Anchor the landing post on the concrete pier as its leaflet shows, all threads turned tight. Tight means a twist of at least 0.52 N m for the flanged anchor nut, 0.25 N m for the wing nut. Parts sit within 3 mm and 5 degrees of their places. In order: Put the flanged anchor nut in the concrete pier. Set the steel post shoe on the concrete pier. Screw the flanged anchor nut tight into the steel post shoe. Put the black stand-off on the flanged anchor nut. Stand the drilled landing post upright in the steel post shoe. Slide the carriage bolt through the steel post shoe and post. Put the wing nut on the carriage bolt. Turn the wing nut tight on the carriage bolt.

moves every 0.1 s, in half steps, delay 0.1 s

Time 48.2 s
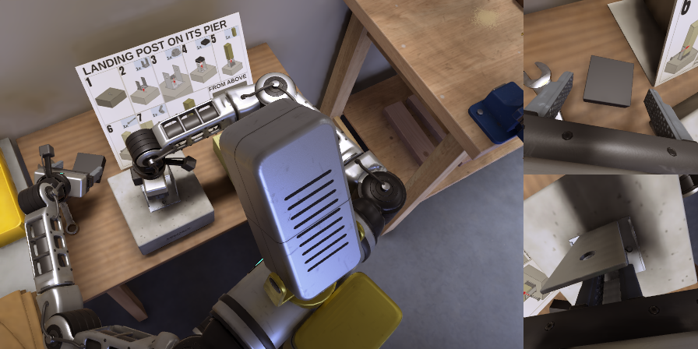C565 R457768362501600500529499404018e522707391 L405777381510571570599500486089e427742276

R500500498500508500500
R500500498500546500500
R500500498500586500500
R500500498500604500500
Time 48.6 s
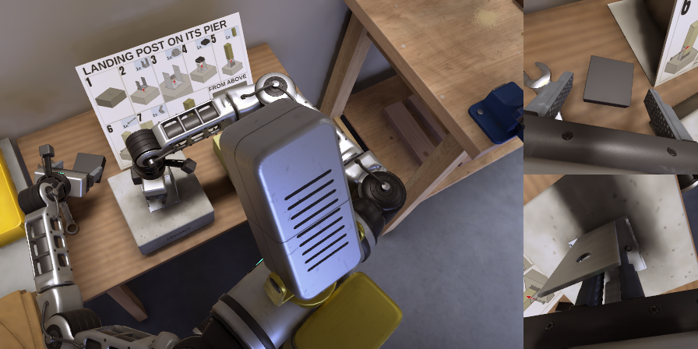C565 R457768362501600500515500401018e522707391 L405777381510571570599500486089e427742276

R500500498500606498500
R500500498500608498500e496490498
R500500498502608500500
R500500496502608500500
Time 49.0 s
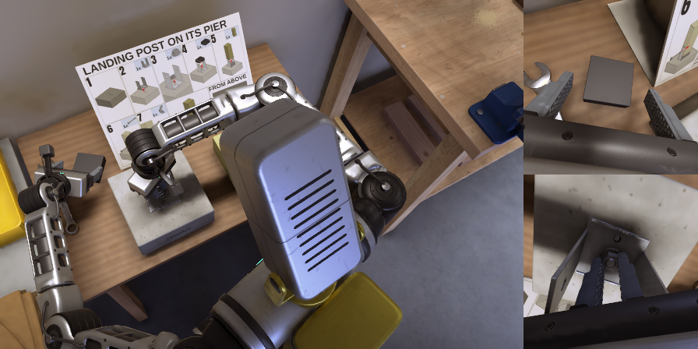C565 R457768362501600500440500420019e522707391 L405777381510571570599500486089e427743276

R500500496500608500500
R500500496500608500500
R500500496500606500500
R500500496500606500500
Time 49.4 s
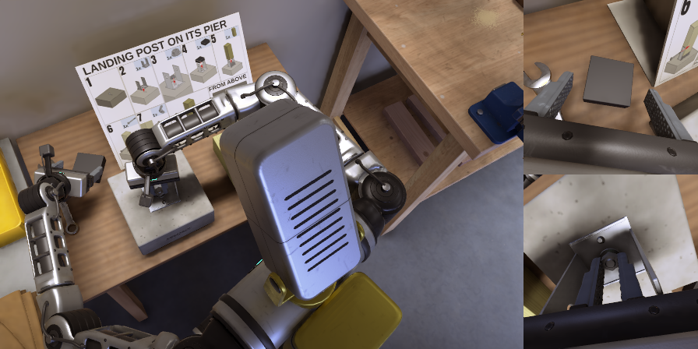C565 R457768362501600500401501488019e522706391 L405777381510571570599500486089e427743276

R498500496500608500500
R498500496502608500500
R498500496502608500500
R498500496502608502500
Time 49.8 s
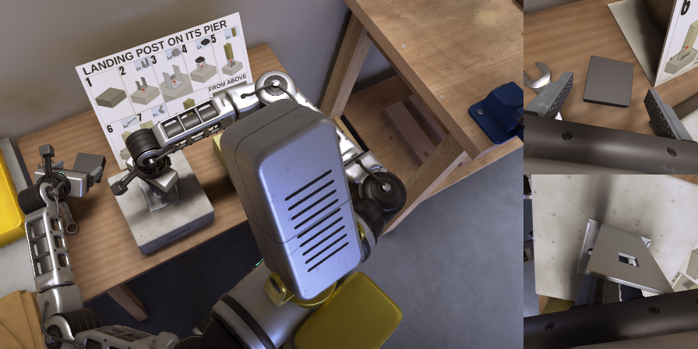C565 R457769362502600500422501563019e522706391 L405777381510571570599500486089e427743276

R498500496500608502500
R496500496500606502500
R496500498500606502500
R496500498502608502500
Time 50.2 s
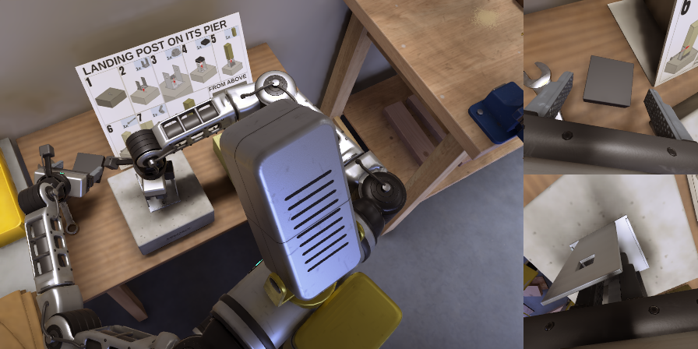C565 R457769362502600500492500600019e522706391 L405777381510571570599500486089e427743276

R496500498502608500500
R496500498500608500500
R498500498500608500500
R498500498500608500500
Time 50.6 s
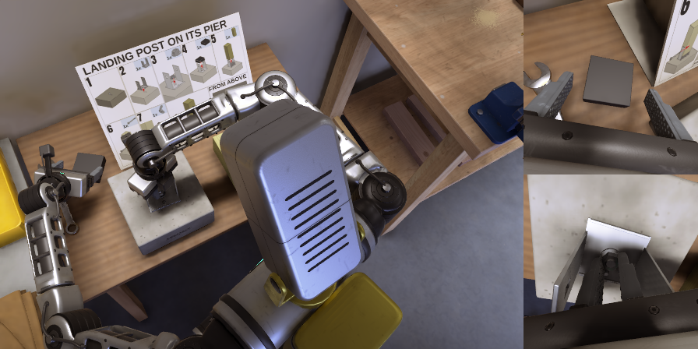C565 R457769362501600501566499575019e522705391 L405777381510571570599500486089e427743276

R498500500500610500500
R498500500500610500500
R498500500500600500500
R498500500500562500500
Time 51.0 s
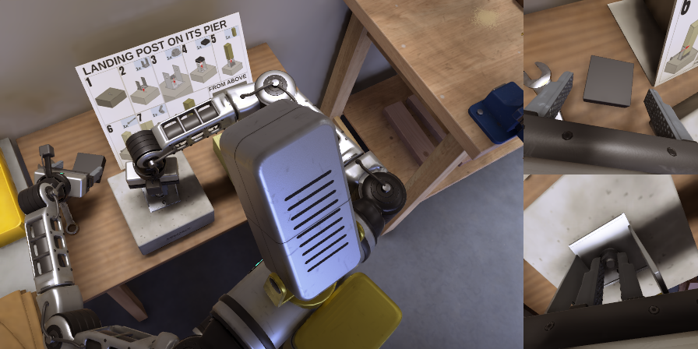C565 R457769362501600500600499504019e522705391 L405777381510571570599500486089e427743276

R498500500500524500510
hold
hold
hold
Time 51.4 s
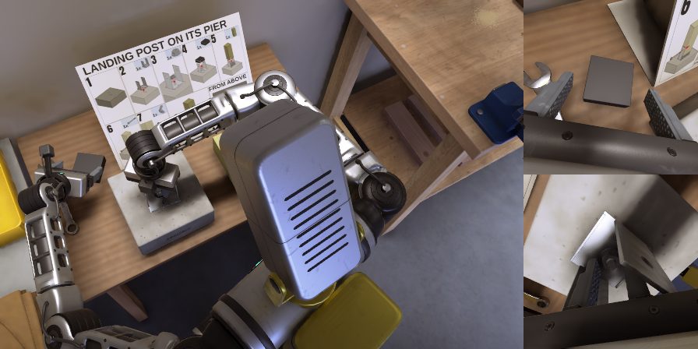C565 R457769362501600500597499476029e522705391 L405777381510571570599500486089e427743276

R502500500500492500500
R500500500500454500500
R500500500498416500500
R500500500498398498500
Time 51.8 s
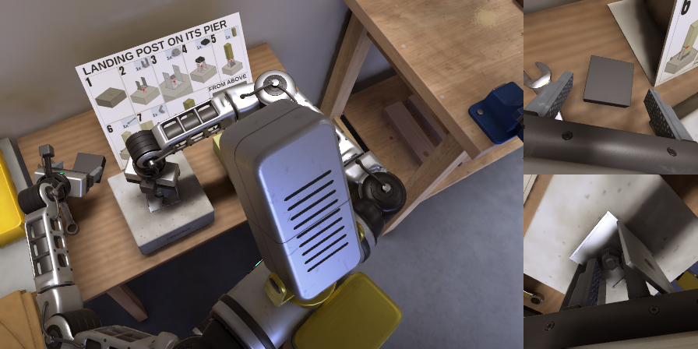C565 R457769362501600500600499491029e522705391 L405777381510571570599500486089e427743276

R500500500500394500500
R500500500500392500500
R500500500498392500500
R500500500498394500500
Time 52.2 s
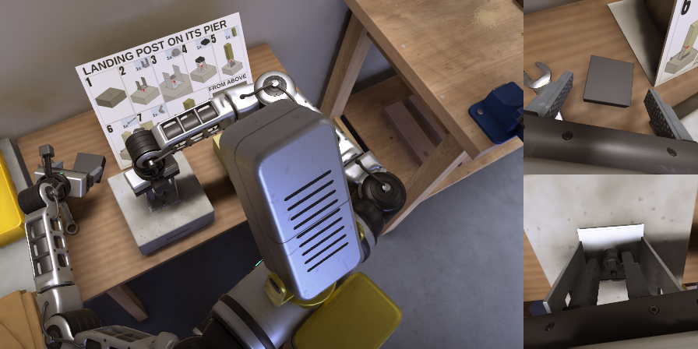C565 R457769362501600500577499564029e522706391 L405777381510571570599500486089e427743276

R500500500498394500500
R500500500500394500500
R500500500500394500500
R500500500498392500500
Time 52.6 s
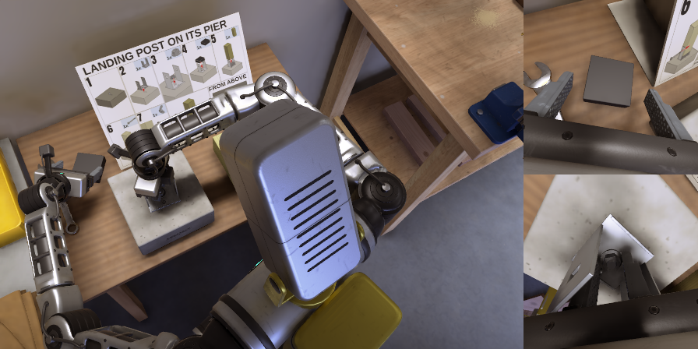C565 R457768362501600500508500600029e522706391 L405777381510571570599500486089e427743276

R500500500498392500500
R500500500498394500500
R500500500498394500500
R500500500500394500500
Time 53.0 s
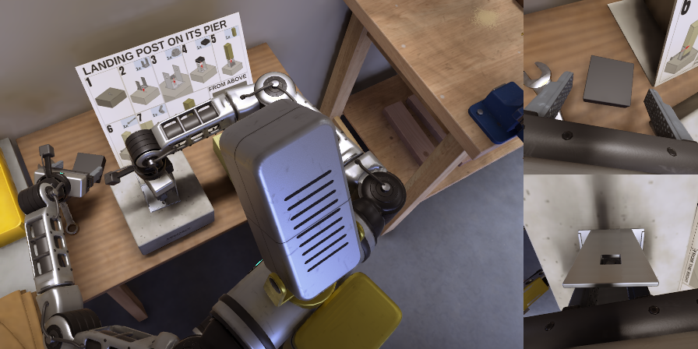C565 R457768362501600500433501574029e522707391 L405777381510571570599500486089e427743276

R500500500500394500500
R500500500498392500500
R500500500498392500500
R500500500498394500500
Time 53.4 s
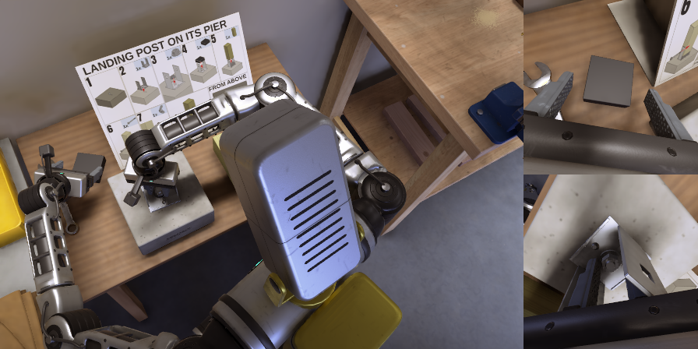C565 R457769362501600500400501503029e522707391 L405777381510571570599500486089e427743276

R500498500498394500500
R500498500500394500500
R500500500500394500500
R500500500498394500500
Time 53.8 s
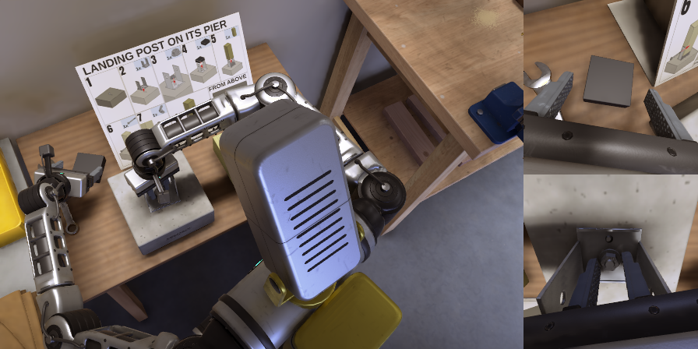C565 R457768362501600500428501430029e522707391 L405777381510571570599500486089e427743276

R500500500498394500500
R500500500500392500500
R500500500500400500500
R500500500500438500500
